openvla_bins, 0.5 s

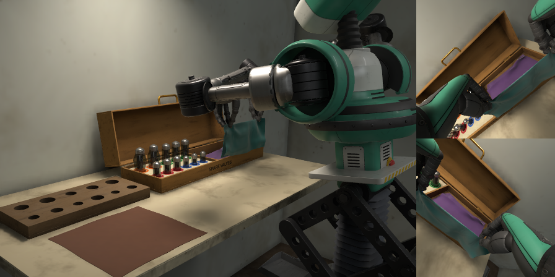R 195 -82 1611, -2 98 20, -85 -13 52, 0, tips 17 41 125, 22 53 126, 4 51 126, -13 47 122, -27 49 109. L 72 -54 1460, -3 98 22, 71 17 -68, 0, tips 15 -37 125, 20 -50 125, 4 -50 126, -12 -47 122, -28 -49 109. Base. Camera 1209, 2 -98 -21

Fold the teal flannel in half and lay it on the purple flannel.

128 128 128 128 128 128 0 128 128 128 128 128 128 128 128 128 128 128 128 128 128 128 128 128 128 128 128 128 1 128 128 128 128 128 128 128 128 128 128 128 128 128 128 128 128 128 128
